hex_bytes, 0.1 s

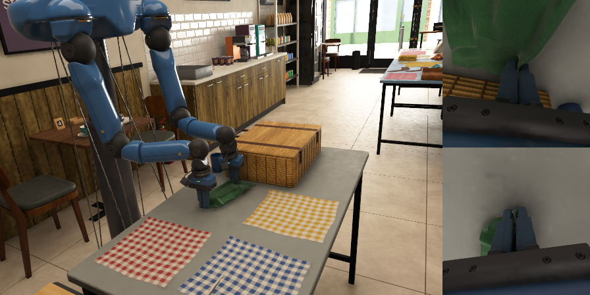R -112 637 1131, 0 100 0, -89 0 45, 8. L 10 633 1313, 10 98 19, -89 0 45, 6. Base. Camera 1451, -3 34 94, 100 7 0

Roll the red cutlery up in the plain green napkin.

80E7FD7DF800800800F297F98007DD800800800F23800800800
